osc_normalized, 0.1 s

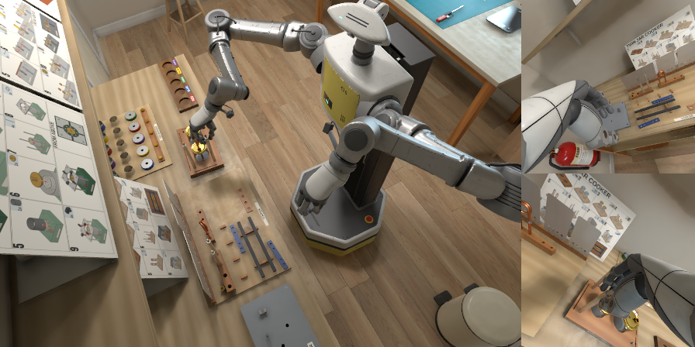R 602 -156 1033, 0 0 -100, 100 -4 0, 12, tips 16 36 134, 27 64 135, 7 65 135, -11 43 68. L 426 363 1254, 0 -1 -100, -96 -26 0, 35, tips 14 -25 134, 26 -77 136, 7 -77 135, -11 -43 71. Base. Camera 657 692 2061, -15 -50 -85, -91 41 -8

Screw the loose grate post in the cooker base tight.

[-0.002, -0.001, 0.001, -0.002, 0.003, 0.294, 0.66, 0.000, 0.000, 0.000, -0.007, -0.002, -0.001, -0.002, -0.007, 0.002, 0.000, 0.000, 0.000, -0.001, -0.003, 0.001, 0.000, 0.000, 0.000, 0.32, 0.000, 0.000, 0.000, 0.000, 0.000, 0.000, 0.000, 0.000, 0.000, 0.000, 0.000, 0.000, 0.000, 0.000, 0.000]
